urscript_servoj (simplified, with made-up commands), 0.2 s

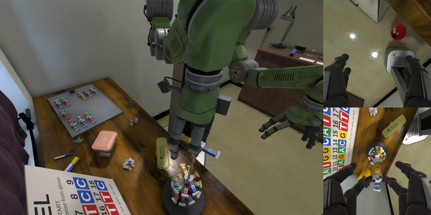R joints -24 44 49 27 112 161 -29, 604 46 304, 1 6 -100, -96 29 0, 90, tips 19 -55 147, 18 51 150, -18 18 146, -18 -18 146. L joints 35 -36 85 70 105 165 160, 358 390 156, 0 0 -100, 0 -100 0, 126, tips 18 74 147, 18 -74 147, -18 -74 147, -18 74 147. Torso joints 690. Base. Camera 840 27 579, -76 -19 -63, -27 96 3
right: servoj([-0.4131, 0.7603, 0.8541, 0.4711, 1.9511, 2.8059, -0.5131])
right: rq_move(73)
right: set_thumb([0.019, -0.055, 0.147])
right: set_index([0.018, 0.051, 0.150])
right: set_middle([-0.018, 0.018, 0.146])
right: set_ring([-0.018, -0.018, 0.146])
left: servoj([0.6070, -0.6310, 1.4780, 1.2177, 1.8288, 2.8802, 2.7922])
left: rq_move(0)
left: set_thumb([0.018, 0.074, 0.147])
left: set_index([0.018, -0.074, 0.147])
left: set_middle([-0.018, -0.074, 0.147])
left: set_ring([-0.018, 0.074, 0.147])
set_torso([0.690])
set_base([0.000, 0.000, 0.0000])

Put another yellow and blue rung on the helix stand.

right: servoj([-0.3926, 0.6762, 0.8043, 0.6345, 2.0399, 2.7658, -0.4717])
right: rq_move(72)
right: set_index([0.018, 0.052, 0.150])
right: set_middle([-0.018, 0.002, 0.139])
right: set_ring([-0.018, -0.002, 0.140])
left: servoj([0.6063, -0.6303, 1.4781, 1.2168, 1.8284, 2.8804, 2.7926])
set_base([0.000, 0.000, 0.0001])
